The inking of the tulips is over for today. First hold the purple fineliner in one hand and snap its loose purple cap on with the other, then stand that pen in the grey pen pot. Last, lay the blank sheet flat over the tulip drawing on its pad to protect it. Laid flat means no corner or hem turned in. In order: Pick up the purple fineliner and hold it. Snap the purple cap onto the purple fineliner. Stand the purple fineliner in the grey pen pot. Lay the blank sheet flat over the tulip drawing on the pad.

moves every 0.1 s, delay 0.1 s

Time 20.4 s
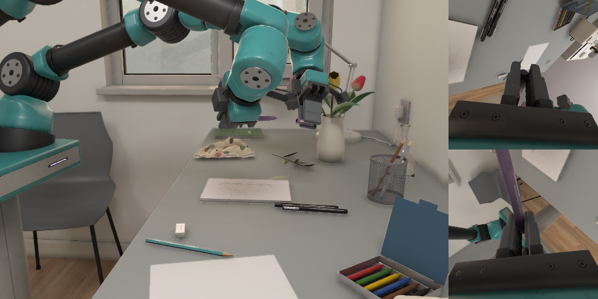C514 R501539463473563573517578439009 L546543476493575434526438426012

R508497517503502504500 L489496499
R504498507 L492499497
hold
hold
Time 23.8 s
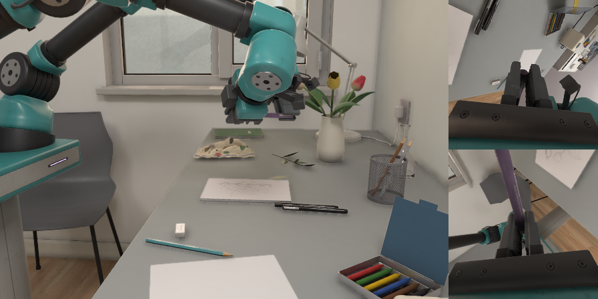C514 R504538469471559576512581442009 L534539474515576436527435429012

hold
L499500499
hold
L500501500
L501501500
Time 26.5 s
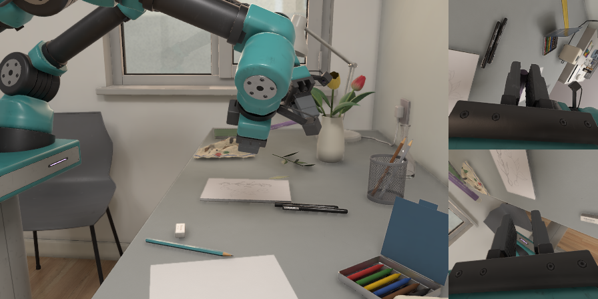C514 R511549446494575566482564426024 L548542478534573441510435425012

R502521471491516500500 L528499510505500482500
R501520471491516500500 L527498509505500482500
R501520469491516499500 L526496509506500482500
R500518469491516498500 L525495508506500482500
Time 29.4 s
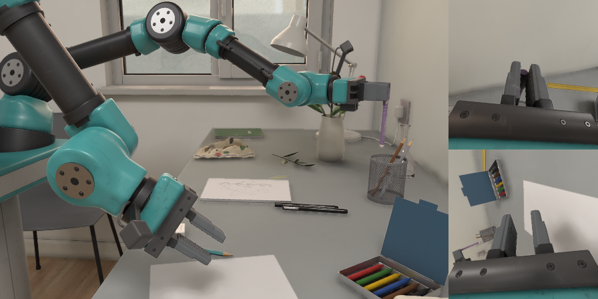C514 R495568381581558498443579476024 L592528484585500447447500415012

L500530501
L500536501
L500536500
L500533499
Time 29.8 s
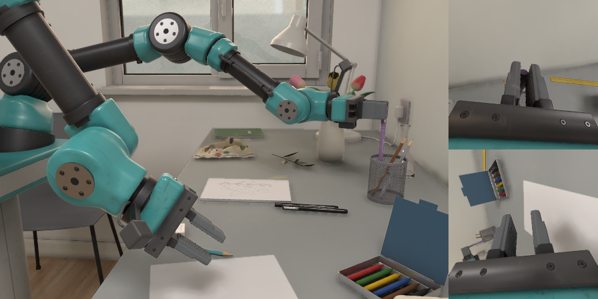C514 R495568381581558498443579476024 L592540484585500447447500415012

L500529500
L500522500
L500515500
L500510500
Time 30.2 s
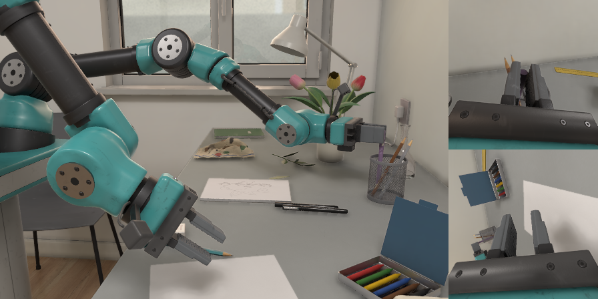C514 R495568381581558498443578476024 L592553484585500447447500415012

L500508500
L500504500
hold
hold
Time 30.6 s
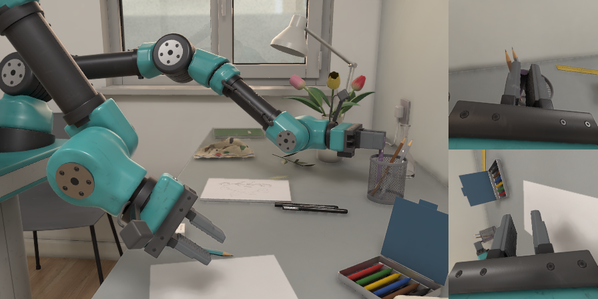C514 R495568381581558498443579476024 L592556484585500447447500415012

L500500500
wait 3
L500500500500500500510
hold
hold
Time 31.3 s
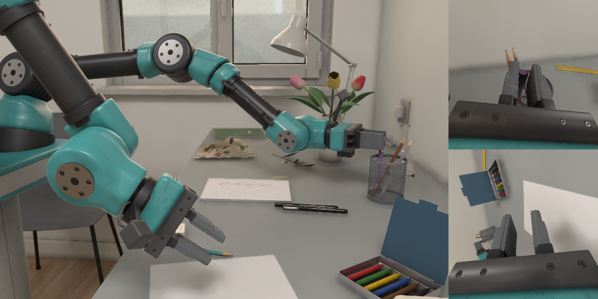C514 R495568381581558498443578476024 L592556484585500447447500415020

hold
hold
hold
hold
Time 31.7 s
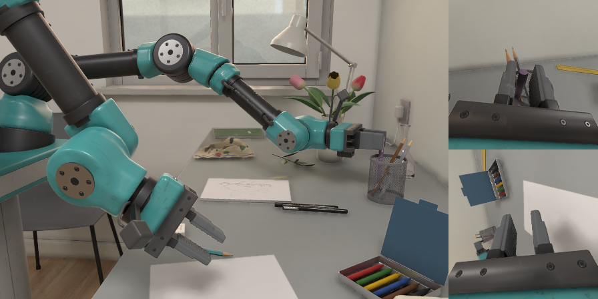C514 R495568381581558498443578476024 L592556484585500447447500415022

hold
hold
R496502502501500501476 L495500502
R491503505503500503500 L489498506
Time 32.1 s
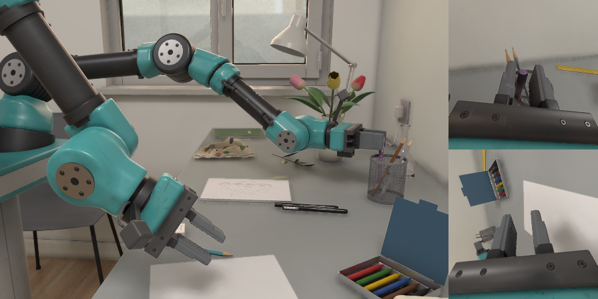C514 R495568382581558498443578476024 L592556484585500447447500415022

R485505510506500506500 L481490511
R479508514508500508500 L474483515
R473512518510500511500 L468475518
R472516518510500512500 L465472520
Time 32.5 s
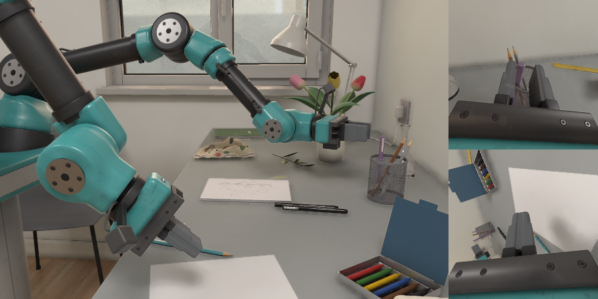C514 R487571387575566504435575484000 L582550490585500447447500415022

R482524511507500507500 L463473522
R494532504503500503500 L461476523
R500528501 L460478523
R500516500 L462478524
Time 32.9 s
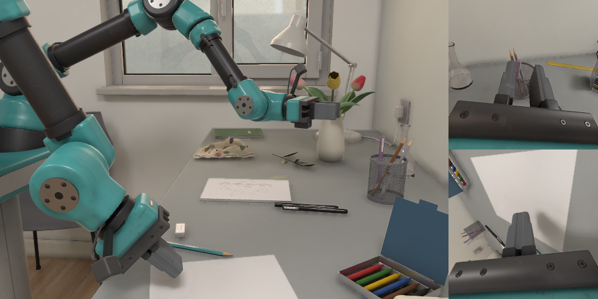C514 R481582391569572510429569490000 L566539500585500448448500415022

R500507499 L469475529500500501500
R500502499 L476472534500499501500
R500500500 L482470538500498501500
L486469539500497502500
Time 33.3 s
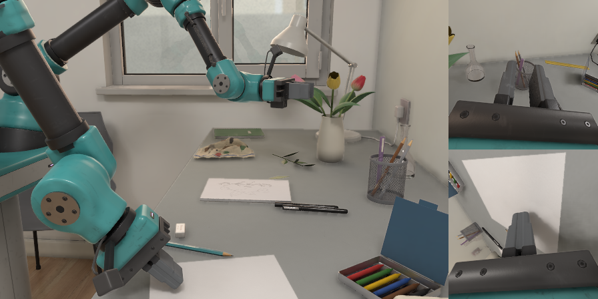C514 R481585391569572510429569490000 L553528514586501449449500414022

L487469539501497503500
L487469539501497502500
L487469539500497502500
L487469539500497502500
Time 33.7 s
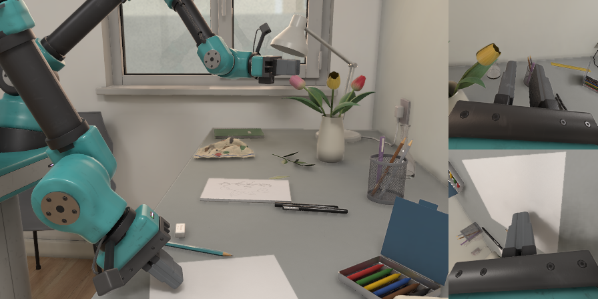C514 R481585391569572510429569490000 L548514531588504453453499412022

L487469540501497502500
L487470539501497502500
L487468540500497502500
L487470538500497503500
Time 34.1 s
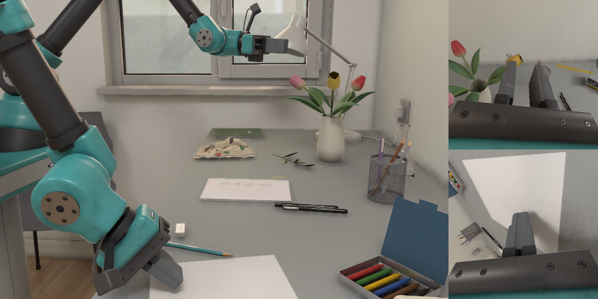C514 R481585391569572510429569490000 L543501549590507457457498410022

L488472535501496502500
L490476530501497502500
L493483522500498501500
L496489513
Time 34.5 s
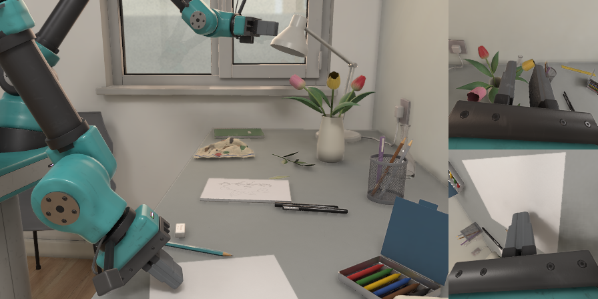C514 R481585391569572510429569490000 L538489563592511461461498408022

L498496505500499501500
hold
L500500500
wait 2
R500501500
